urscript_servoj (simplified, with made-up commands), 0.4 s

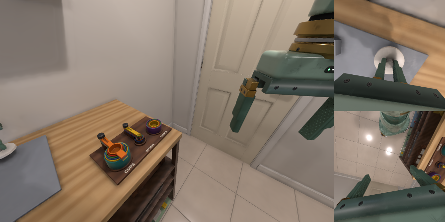R joints 145 39 -90 112 -95 127 -148, 383 -150 278, 0 0 -100, 0 100 0, 110. L joints 120 91 -101 66 -131 117 -1, 376 702 57, 0 -1 -100, 90 -44 1, 20. Torso joints 222. Base. Camera 206 14 414, 82 13 -55, 15 -99 0
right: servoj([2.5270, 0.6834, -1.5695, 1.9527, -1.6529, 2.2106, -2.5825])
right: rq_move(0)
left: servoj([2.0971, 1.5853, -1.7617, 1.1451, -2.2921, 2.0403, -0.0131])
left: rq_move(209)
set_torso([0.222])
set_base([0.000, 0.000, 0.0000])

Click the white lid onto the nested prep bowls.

left: servoj([2.1077, 1.5778, -1.7386, 1.1364, -2.3344, 2.0910, -0.0444])
left: rq_move(254)
